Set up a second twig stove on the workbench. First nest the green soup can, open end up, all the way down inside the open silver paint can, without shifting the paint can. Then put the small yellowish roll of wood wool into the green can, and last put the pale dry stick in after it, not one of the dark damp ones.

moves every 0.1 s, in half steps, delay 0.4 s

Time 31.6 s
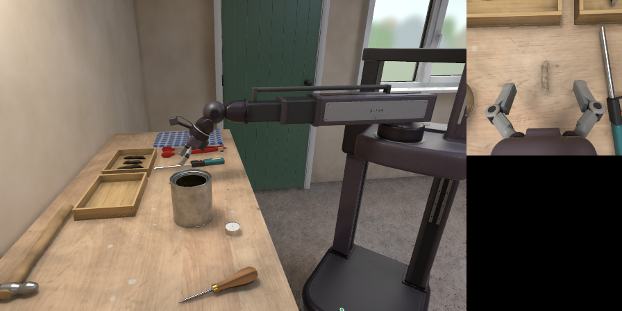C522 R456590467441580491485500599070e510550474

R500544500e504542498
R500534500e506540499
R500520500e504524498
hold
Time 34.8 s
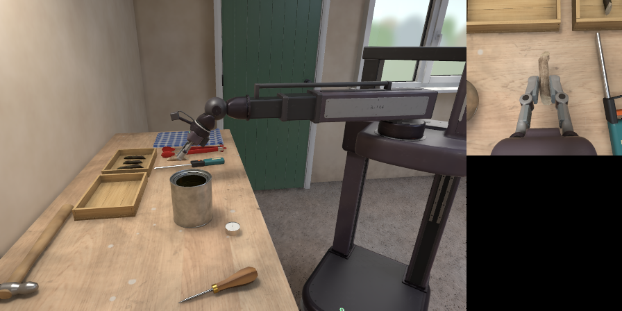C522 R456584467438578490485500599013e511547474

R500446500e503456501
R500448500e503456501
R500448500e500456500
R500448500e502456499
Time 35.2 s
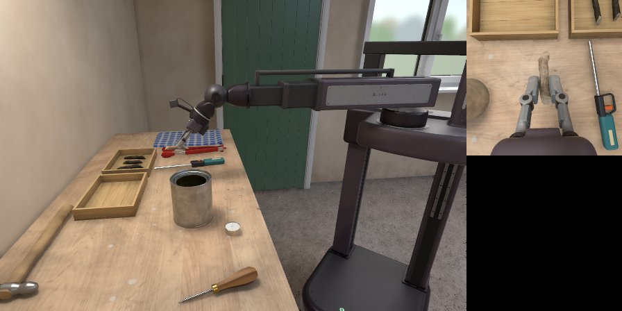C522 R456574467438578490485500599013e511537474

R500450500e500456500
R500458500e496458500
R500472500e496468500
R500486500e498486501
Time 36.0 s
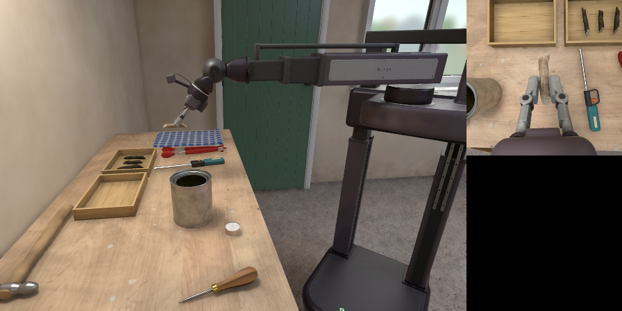C522 R456556467440579491485500599013e511518474

R506510475501500493500
R511518451503500481500
R517524429506500473500
R522526416506500469500
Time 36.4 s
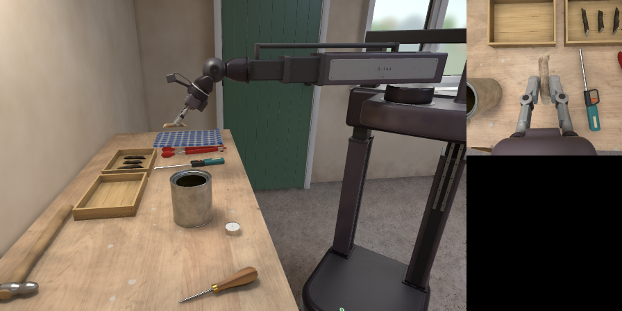C522 R456556467439579491485500599013e511518474

R526526412505500467500
R526522412504498465500
R526518412504498465500
R529516413505500467500
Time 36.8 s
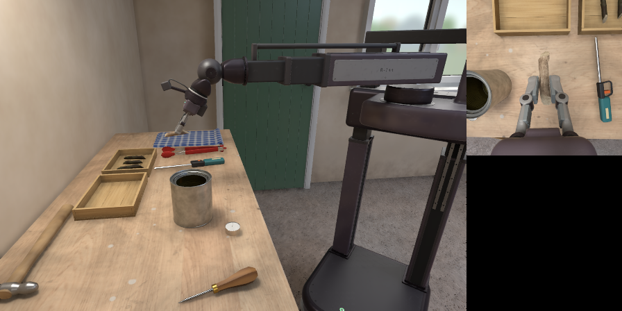C522 R459560455452587493485500599013e508518465

R531512412505500467500
R530508414505500467500
R524504430503500472500
R517502449502500479500
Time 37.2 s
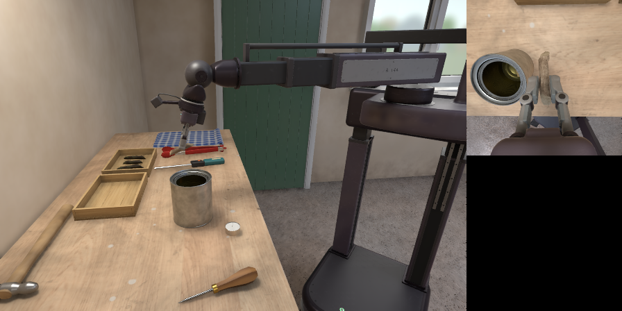C522 R464565435475597496485500599013e502518446

R510500474501500488500
hold
hold
hold
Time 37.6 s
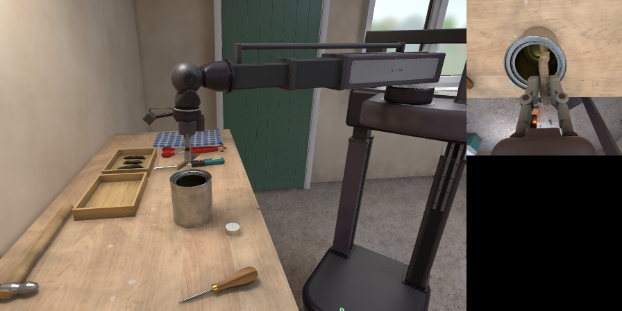C522 R470567418496600500485500599013e496518429

R500504500
R500514500e500514500
R500530500e500530500
R499544498e500540500
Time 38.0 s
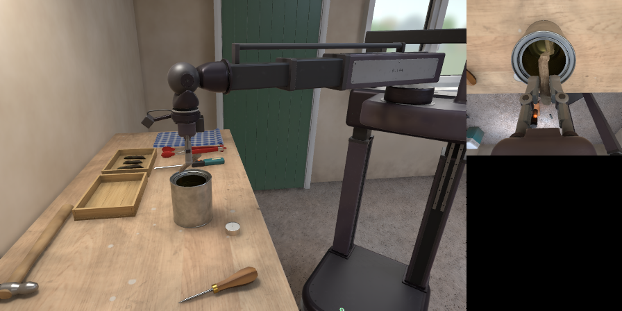C522 R471567416500600500485500599013e495518425

R499554498e500544500
R500558500e500544500
R500556500e501544502
R500556500e498542501
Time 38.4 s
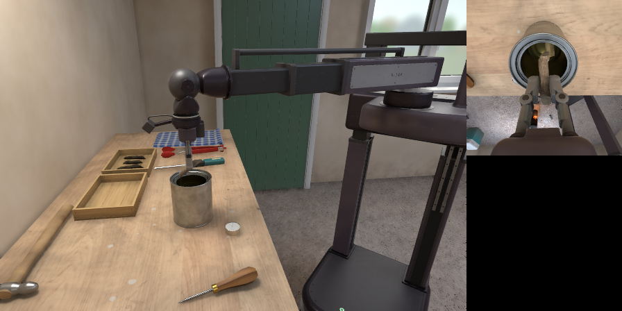C522 R471571416500600500485500599013e495521425

R500556500e500544500
R500556500e500542500
R500554500e498544501
R500544500e498542501
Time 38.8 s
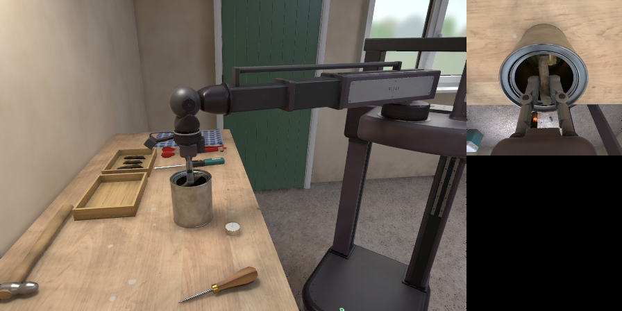C522 R471581416500600500485500599013e495531425

R500528500e498528501
hold
hold
R500498500500500500517
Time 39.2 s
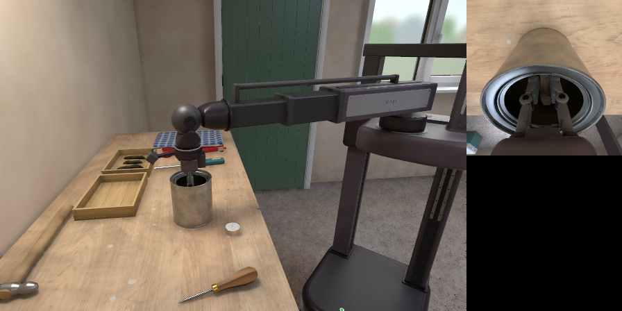C522 R471591416500600500485500599013e495541425

hold
hold
hold
hold
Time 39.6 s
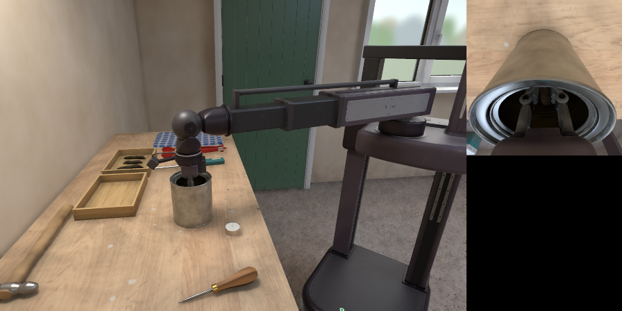C522 R471594416500600500485500599013e495545425

hold
R500496500
R500488500e500488500
R500476500e500476500
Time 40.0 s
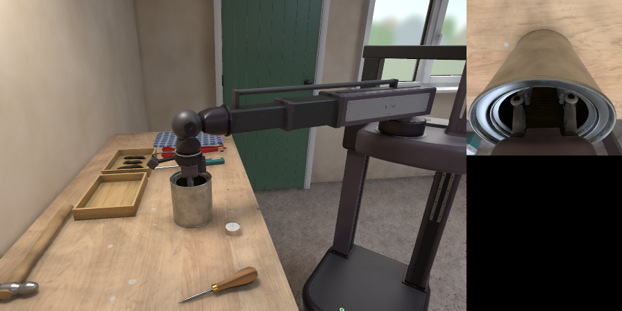C522 R471594416500600500485500599031e495545425

R500462500e500464500
R500452500e500458500
R500442500e500456500
R500444500e500456500
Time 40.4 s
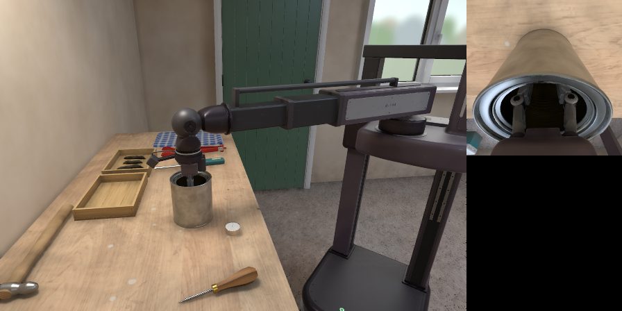C522 R471592416500600500485500599031e495544425

R500442500e500456500
R500444500e500458500
R500444500e500458500
R500442500e500458500
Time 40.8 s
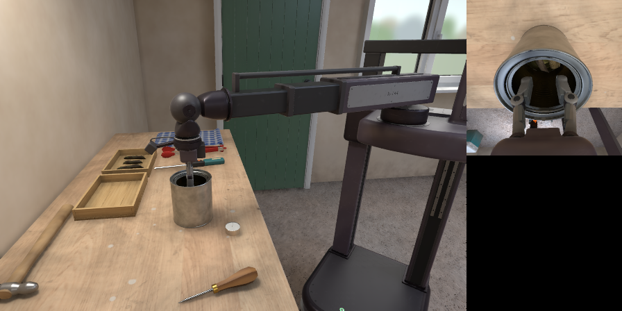C522 R471582416500600500485500599031e495535425

R500442500e500456500
R500444500e500456500
R500444500e500456500
R500444500e500456500
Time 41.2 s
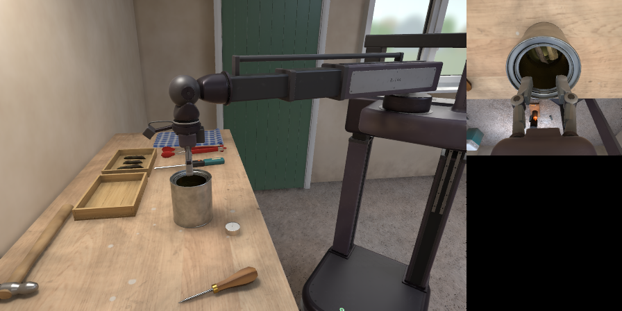C522 R471572416500600500485500599031e495525425

R500448500e500456500
R500456500e500458500
R500470500e500470500
R500488500
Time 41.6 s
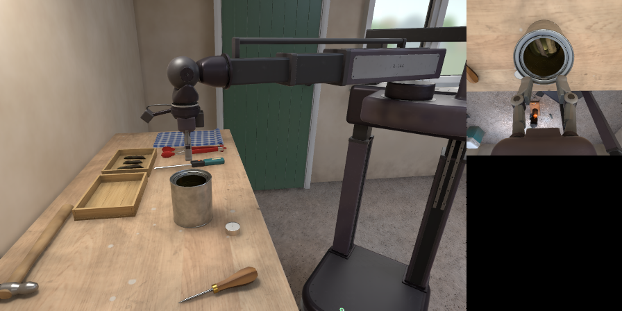C522 R471563416500600500485500599031e495515425

hold
hold
hold
hold
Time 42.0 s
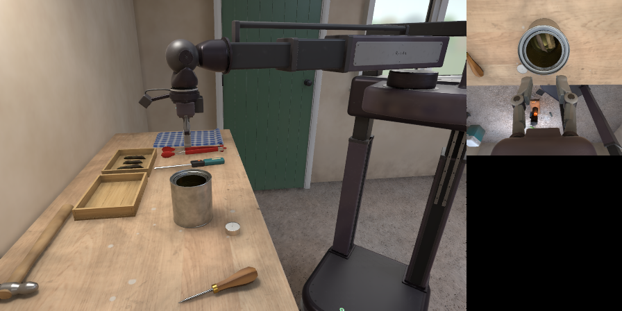C522 R471554416500600500485500599031e495506425

hold
hold
hold
hold
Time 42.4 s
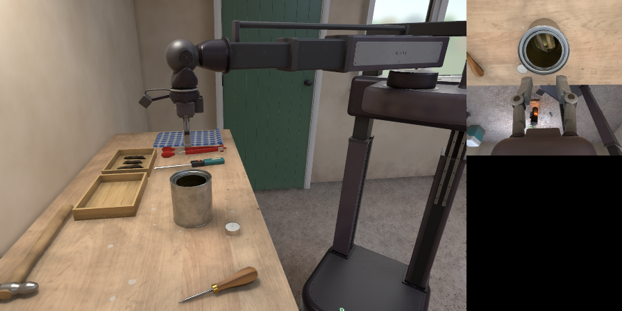C522 R471555416500600500485500599031e495506425

hold
hold
hold
hold
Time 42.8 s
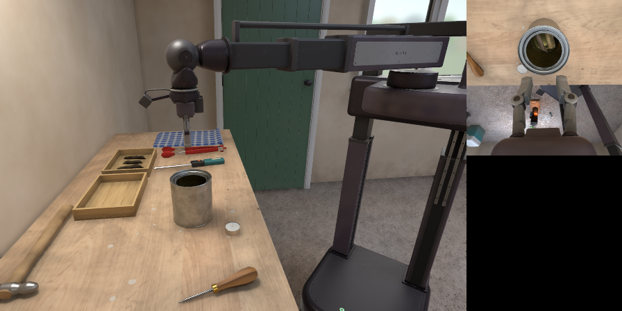C522 R471555416500600500485500599031e495506425

hold
hold
hold
hold
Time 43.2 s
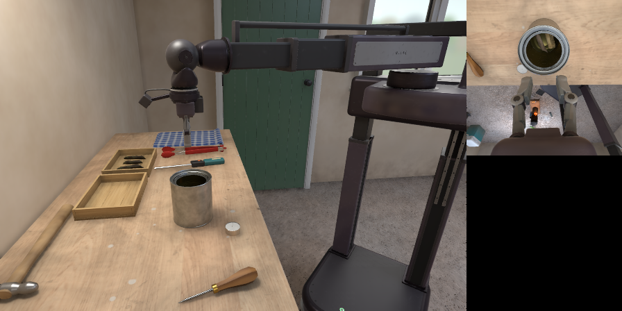C522 R471555416500600500485500599031e495506425

hold
hold
hold
hold
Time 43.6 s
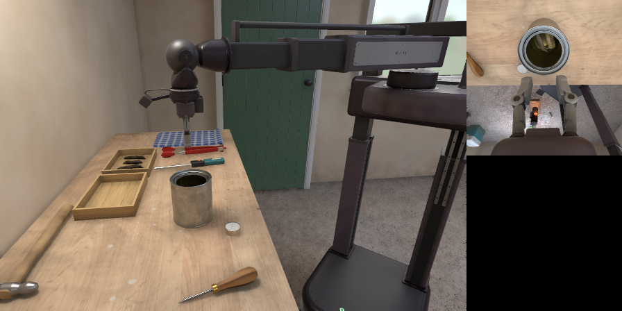C522 R471555416500600500485500599031e495506425

done
